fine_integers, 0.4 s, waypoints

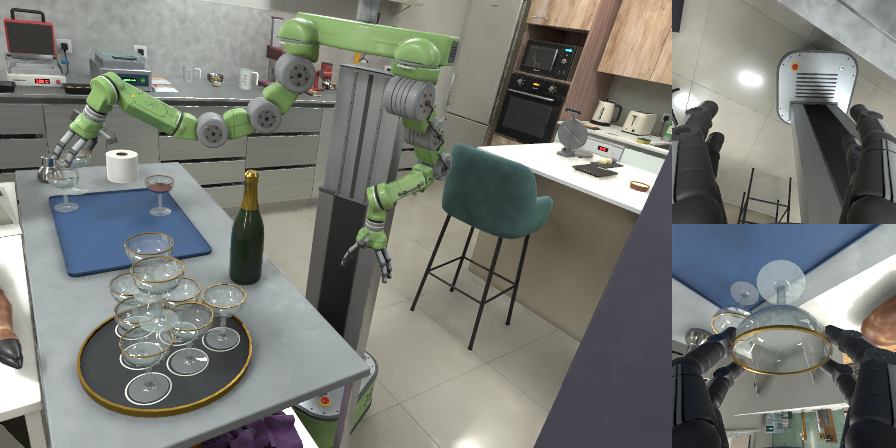R 550 -667 238, 24 -44 -86, 88 48 0, 81, tips 19 -51 147, 18 46 147, -18 46 147, -18 -50 147. L 133 186 5, 0 0 -100, 0 -100 0, 126, tips 18 74 147, 18 -74 147, -18 -74 147, -18 74 147. Base. Camera 1354 654 744, -82 -40 -42, -49 86 14
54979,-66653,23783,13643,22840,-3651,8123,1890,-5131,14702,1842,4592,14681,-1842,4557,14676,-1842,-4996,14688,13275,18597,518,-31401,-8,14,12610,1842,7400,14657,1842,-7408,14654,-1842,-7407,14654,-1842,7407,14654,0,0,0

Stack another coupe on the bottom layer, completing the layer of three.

59304,-56134,33866,12785,23335,-3440,6663,1873,-4017,14716,1842,2611,14473,-1842,2552,14466,-1842,-2708,14503,13281,18612,521,-31408,-8,-14,12610,1842,7401,14657,1842,-7409,14653,-1842,-7409,14653,-1842,7409,14653,4,0,-2
